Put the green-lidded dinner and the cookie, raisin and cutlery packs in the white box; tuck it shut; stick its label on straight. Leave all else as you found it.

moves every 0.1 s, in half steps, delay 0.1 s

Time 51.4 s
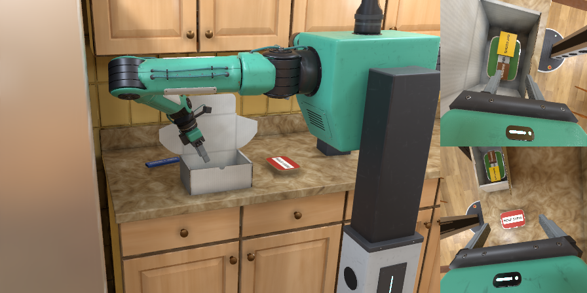C520 R562600681468594490469500595110e669572687 L482645626539591514534500406054e443556533

L423494484495496504500
L418500500495496504500
L404504513496494506500
L398508529498494505500e491494542
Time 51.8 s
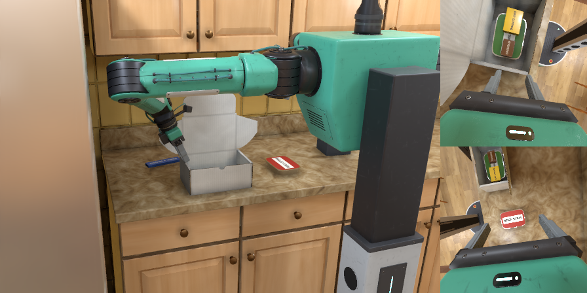C520 R562600682468594489469500595110e669572687 L465645623536592513537499407054e444556531

L401512543498494505500e487492562
L408516558499494507500e489494583
L420518565497494508500
L439514567497494508500
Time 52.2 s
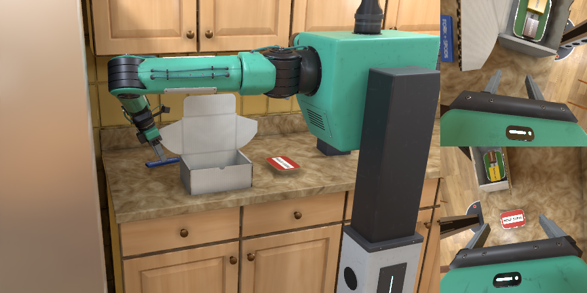C520 R562600682468594490469500595110e669572687 L444648633532594513541499409054e442555545

L458512565
L472510576498496505500
L481512589499494507500e510508608
L495510605499494507500e518508620
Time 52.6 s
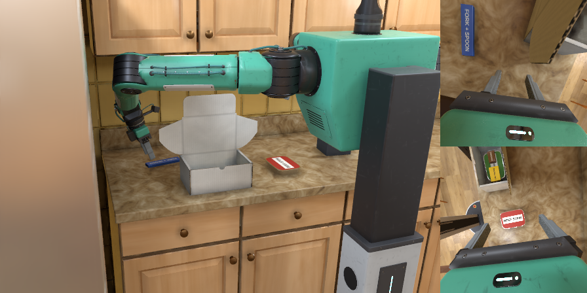C520 R562600682468594490469500595110e669572687 L435651648529595512544498410054e443556564

L508508609499494507500e525512617
L522508609499494507500e531518611
L526508605499494507500e538520611
L528512600498494505500e546526609
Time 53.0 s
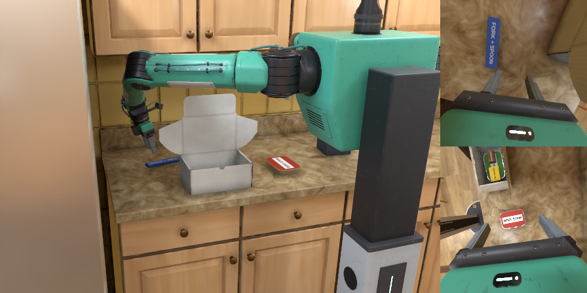C520 R562600682468594490469500595110e669572687 L436653671524596512548499412054e449559586

L527516593498494505500e551532602
L523520571e547534584
L517522545
L509514518
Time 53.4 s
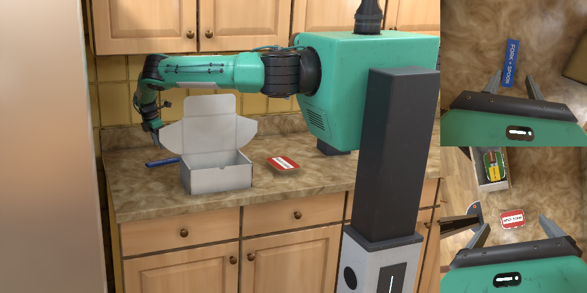C520 R562600682468594489469500595110e669572687 L440657688521597512550499414054e457564602

L504504505
hold
hold
L505516497
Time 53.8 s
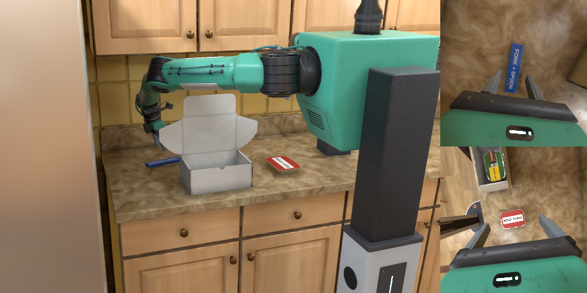C520 R562600682468594490469500595110e669572687 L441659690521597512550500414054e458565603

L506538499
L506550499
L507546501
L506542499
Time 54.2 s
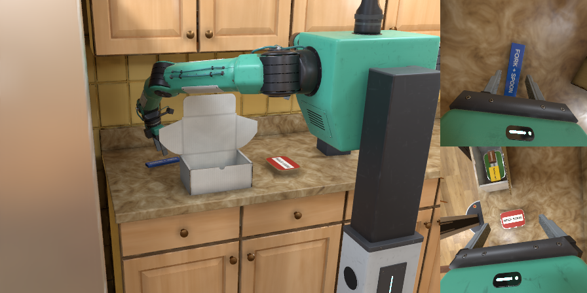C520 R562600682468594489469500595110e669572687 L441667690521597512550500414054e461572606

L507536501
L506530499
L506524499
L504512498
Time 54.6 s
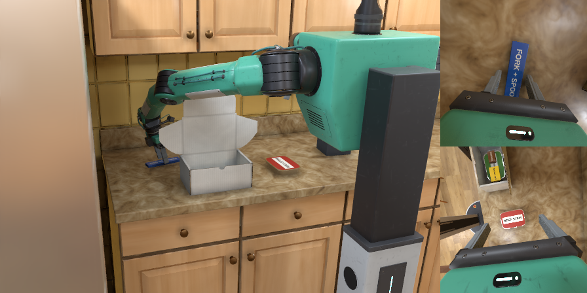C520 R562600682468594490469500595110e669572687 L442675691521597512550500414054e464578608

hold
hold
L503500496500500500497
hold
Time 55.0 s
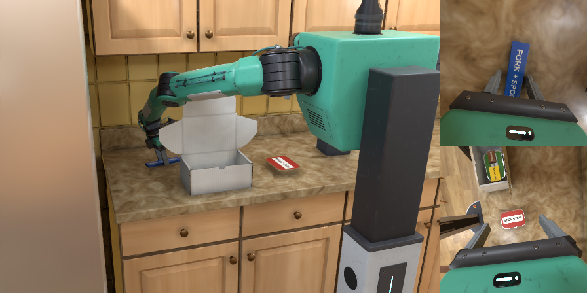C520 R562600682467594490469500595110e669572687 L442675691521597512550500414054e464578608

L503500496500500500497
hold
L505500496498500501497
hold
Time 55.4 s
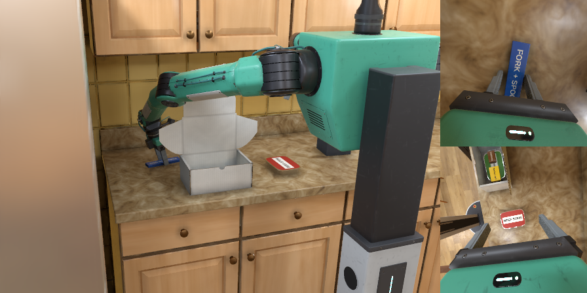C520 R562600682468594489469500595110e669572687 L442675691521597513551501414045e464578608

L505500496500500500497
hold
L505500496500500500497
hold
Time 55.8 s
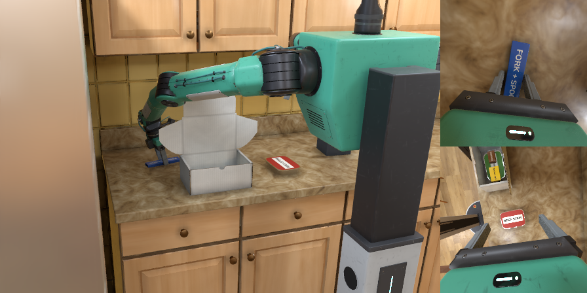C520 R562600682468594490469500595110e669572687 L442675691521597513551501414040e464578608

L504500498500500500497
hold
L503500496500500500497
hold
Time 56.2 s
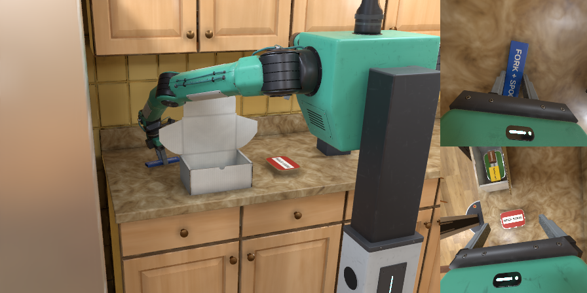C520 R562600682468594490469500595110e669572687 L442675691521597513551501414035e464578608

L503498496500500500497
L503480496e500488509
L503462496500500500497
L504450498500500500497
L505458496
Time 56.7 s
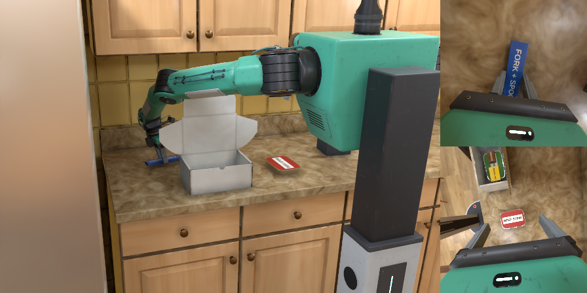C520 R562600682468594489469500595110e669572687 L442671691521597513551501414035e461573606

L503474496500500500497
hold
L504496500
hold
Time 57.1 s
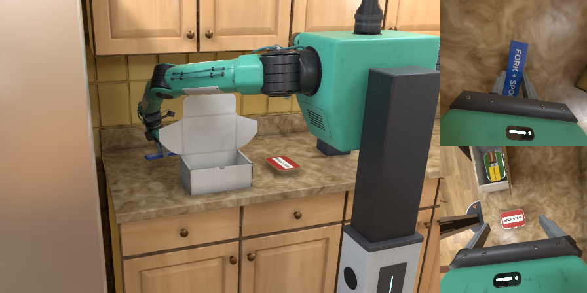C520 R562600682468594490469500595110e669572687 L442667691521597513551500414035e461571605

hold
hold
hold
L505496496
hold
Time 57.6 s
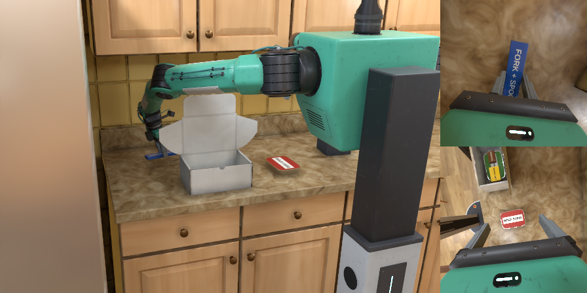C520 R562600682468594490469500595110e669572687 L442667691521597513551500414035e460571605

hold
hold
L495490480500502500500
L485484456
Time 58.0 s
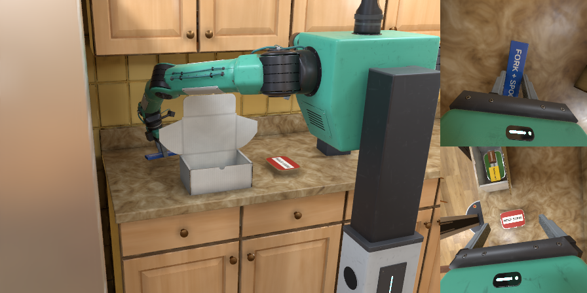C520 R562600682468594489469500595110e669572687 L442667690521597513550500414035e459570604

L472492427500504500500
L467506409500506500500e466488443
L469508399500506500500
L477498398500506500500
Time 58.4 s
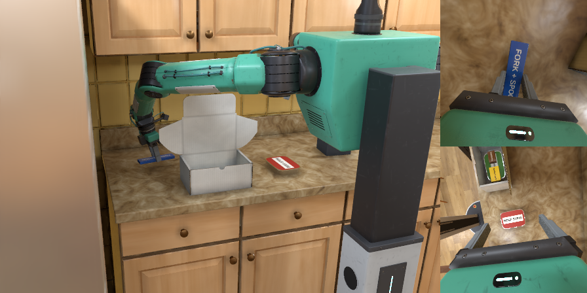C520 R562600682468594490469500595110e669572687 L435667673521597512547500412035e451566590

L486484393500506500500
L497470393500506500500e467470405
L505460395500506500500e474464404
L511454399500506500500e480466403
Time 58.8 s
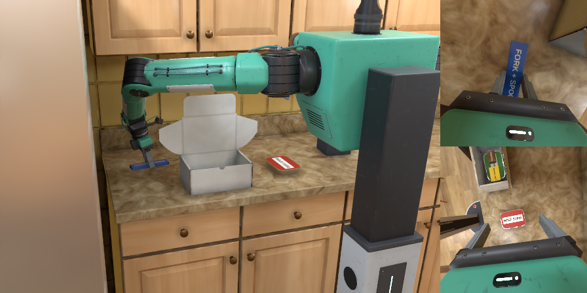C520 R562600682468594489469500595110e669572687 L434663651521597511544501410035e444559568

L518448405500506500500e486472402
L525444408498506501500
L536442409497506499500
L547446418499506498500
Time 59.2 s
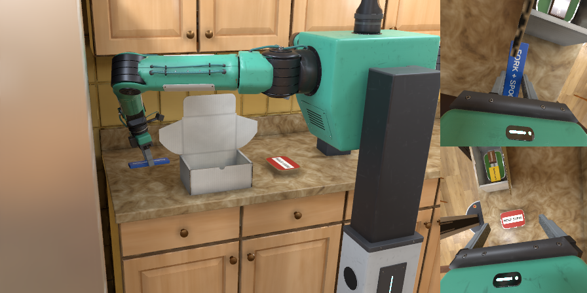C520 R562600682468594489469500595110e669572687 L438652632522597510540501408035e442554545

L552454437500506500500
L558462459
L573468476497504499500
L590472488499506498500
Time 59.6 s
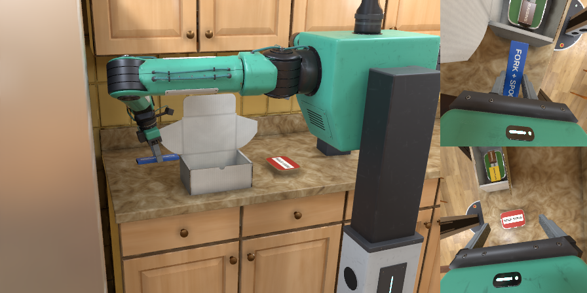C520 R562600682468594490469500595110e669572687 L450645622522597509537501407035e444555531

L600478501499506498500
L605484510500506500500
L608486517500506500500
Re498500501 L610486520499506498500e492490553
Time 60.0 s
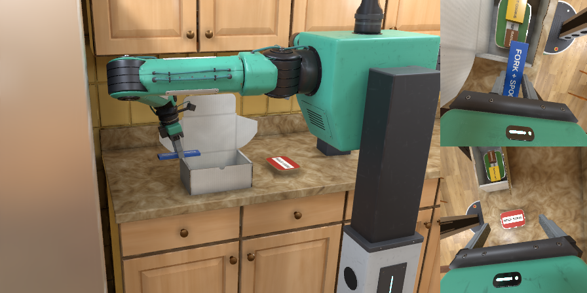C520 R562600682468594489469500595110e669572687 L471641624522597508533501406035e443554534

L605488520499504498500e492486562
L598488519
L589490515
L577490512
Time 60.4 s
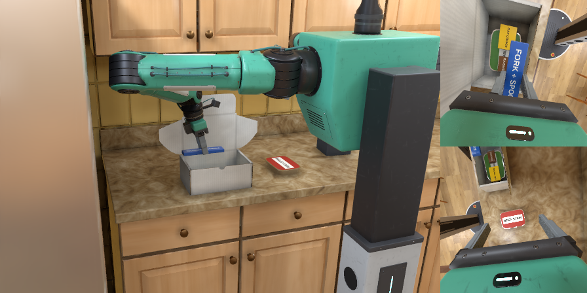C520 R562600682468594489469500595110e669572687 L491639628523597507531500405035e442552545

L561490511
L548492508
L529496504
hold
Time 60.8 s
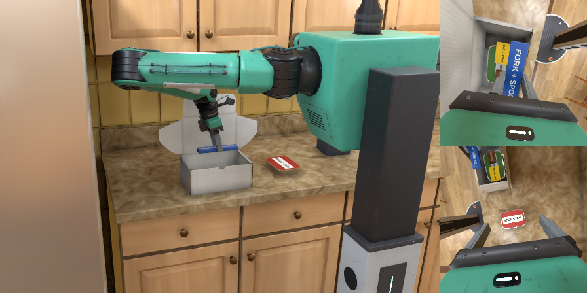C520 R562600682468594489469500595110e669572687 L501638631523597508531500405035e442552553

hold
hold
hold
hold
L502500499
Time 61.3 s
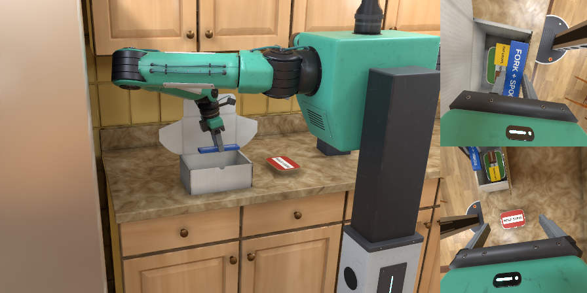C520 R562600682468594490469500595110e669572687 L501638631523597508531500405035e442552553

hold
L502498499
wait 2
L499516512
L494536525e503502543
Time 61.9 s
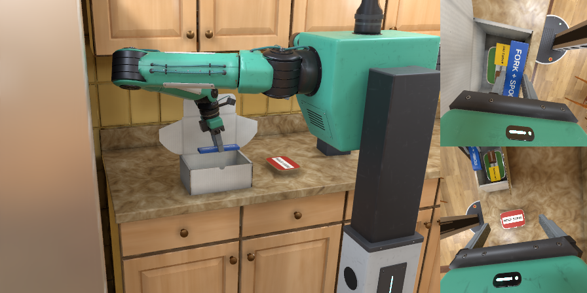C520 R562600682468594490469500595110e669572687 L501639631523597508531500405035e442552554

L490554538e504506560
L489564543e504510564
L491568533
L497564517
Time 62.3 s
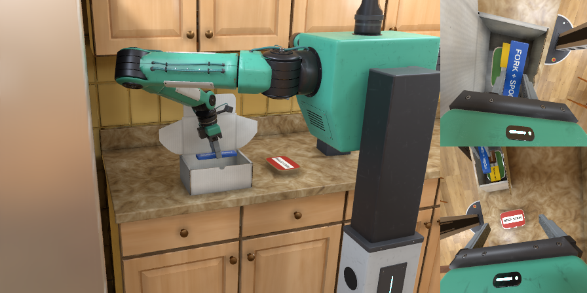C520 R562600682468594489469500595110e669572687 L498651639523597507531500405035e443554566

L500554504
L504542498
L502532499
L504524498500500500509
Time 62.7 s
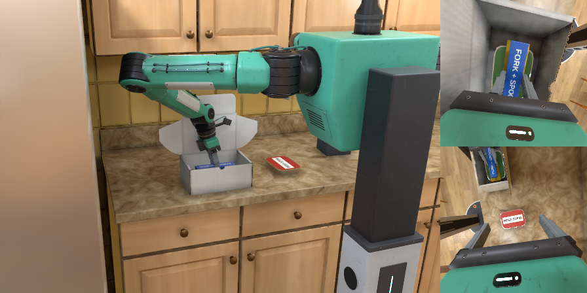C520 R562600682468594490469500595110e669572687 L498662640523597508531500405035e444558570

L502512499
hold
hold
hold
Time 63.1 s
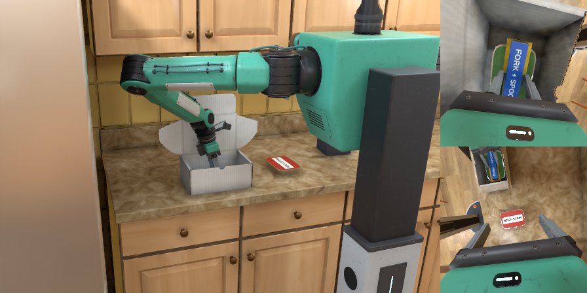C520 R562600682468594489469500595110e669572687 L498665640523597507531500405044e444559570

hold
hold
L504472498
L504446498
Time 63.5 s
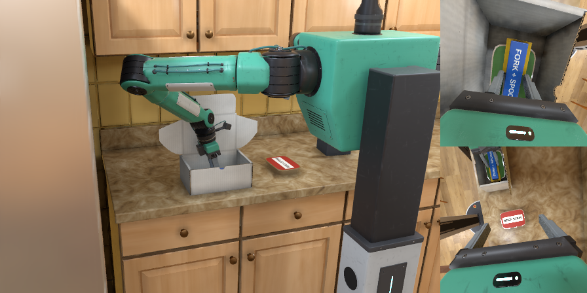C520 R562600682468594489469500595110e669572687 L498663640523597507531500405044e444559570

L506430490e494470478
L512432479
L523442460
L533454440
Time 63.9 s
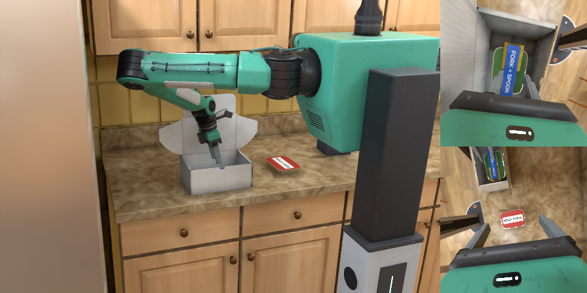C520 R562600682468594489469500595110e669572687 L500650636523597508531500405044e443554562

L537468429
L533476435
L513478476
L491476518
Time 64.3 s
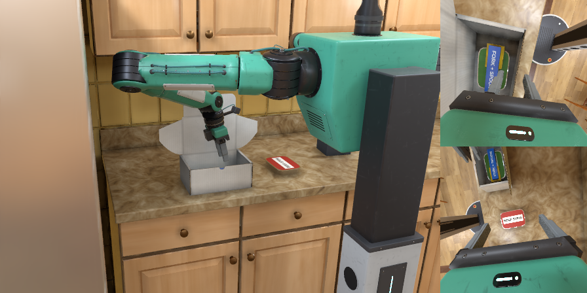C520 R562600681468594490469500595110e669572687 L505644625523597508531500405044e442554552

L489470523e501484511
L500470504
L505478491
hold
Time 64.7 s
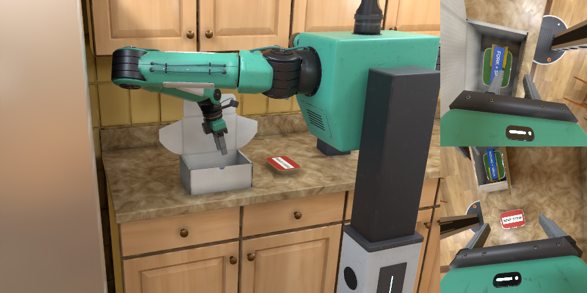C520 R562600682468594489469500595110e669572687 L504639628523597507531500405044e442552552

hold
hold
hold
hold
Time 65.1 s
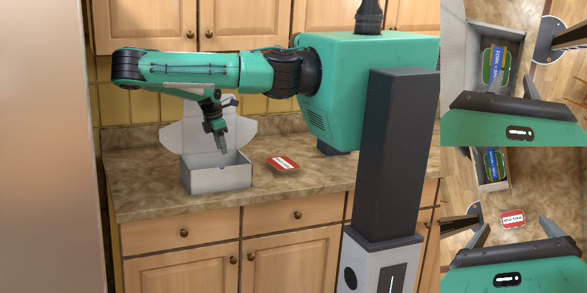C520 R562600682468594489469500595110e669572687 L504639627523597507531500405044e442552552

hold
Re500500500 Le501518497
Re500500500 Le500530491
Re500500500 Le500534491
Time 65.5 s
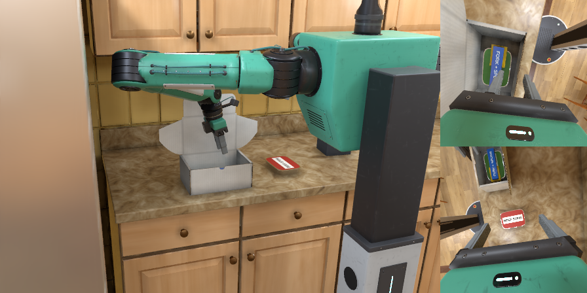C520 R562600682467594490469500595110e669572687 L504639627523597507531500405044e442555550

Le500528491
L503498501e501530493
L503498501501500502500e501530493
Le501528493
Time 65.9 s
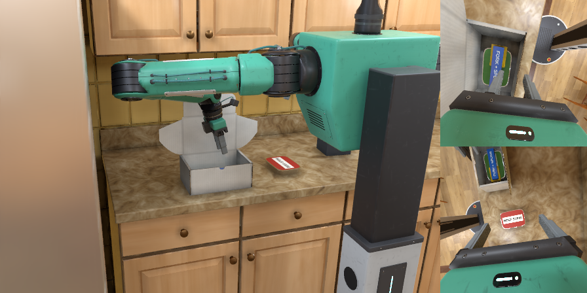C520 R562600682468594489469500595110e669572687 L504639628523597508531500405044e442561548

Le501526493
Le503526496
Le503526496
Le503526496
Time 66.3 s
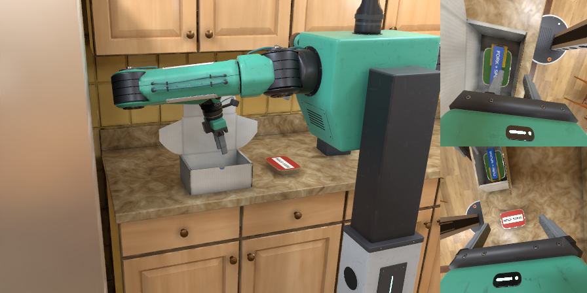C520 R562600682468594489469500595110e669572687 L504639628523597508531500405044e443566546

Le504530494
Le504528494
Le505528496
Le505528496
